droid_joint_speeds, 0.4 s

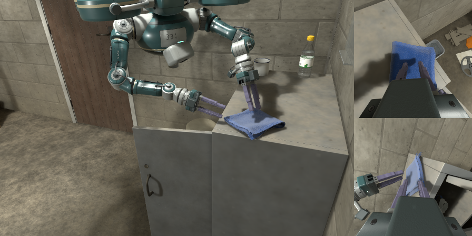R joints 40 24 -73 88 -17 -16 145, 454 59 952, 68 68 -26, -4 -32 -95, 28. L joints 67 31 -67 79 48 -74 63, 519 167 973, 51 -1 -86, 27 -95 17, 30. Torso joints 609. Camera 1237 -397 1435, -82 29 -49, 36 93 -7

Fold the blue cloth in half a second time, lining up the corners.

[0.42, 0.24, -0.41, 0.30, 0.19, -0.30, -0.35, 0.64, -0.06, 0.37, 0.04, 0.35, 0.30, 0.12, -0.70, 0.26, 0.000]
